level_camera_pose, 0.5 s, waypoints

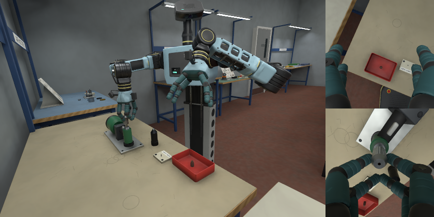R -178 242 719, 0 100 0, 33 0 94, 17, tips 18 -17 130, 19 16 131, -19 6 127, -19 -6 127. L 79 118 505, -31 83 -46, -82 0 57, 112, tips 19 66 131, 19 -66 131, -19 -66 131, -19 66 131. Base. Camera 399, -2 27 96, 100 6 0
R455560430500600500533500594017t500500500i500500500m500500500r500500500 L520530376469583454418500557112t500500500i500500500m500500500r500500500 B500500500

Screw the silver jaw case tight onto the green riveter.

R451560427500600500600500506003t500515494i500477490m500489494r500511494
